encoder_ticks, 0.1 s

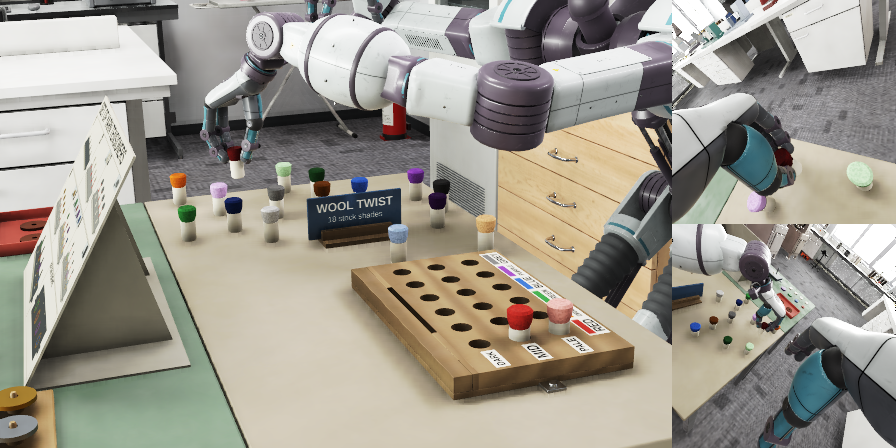R joints 110 84 -24 135 -84 103 -131, 470 -364 1157, 0 0 -100, 100 0 0, 119, tips 21 -14 152, 30 130 154, 6 130 155. L joints 122 6 -76 78 77 -65 11, 787 -287 945, 0 -1 -100, -48 88 -1, 18, tips 22 -38 153, 34 -76 155, 9 -77 155. Torso joints 289. Base. Camera 1621 1328 1366, -52 -80 -30, -83 55 -4
3302,2999,1775,3584,1094,3223,558,119,21,-14,152,30,130,154,6,130,155,3439,2113,1180,2935,2927,1303,2168,18,22,-38,153,34,-76,155,9,-77,155,289,0,0,2048

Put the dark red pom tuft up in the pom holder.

3304,2995,1775,3584,1092,3227,559,119,21,-14,152,30,130,154,6,130,155,3461,2154,1203,2956,2963,1275,2148,3,22,-44,152,34,-73,154,9,-73,154,289,0,0,2048
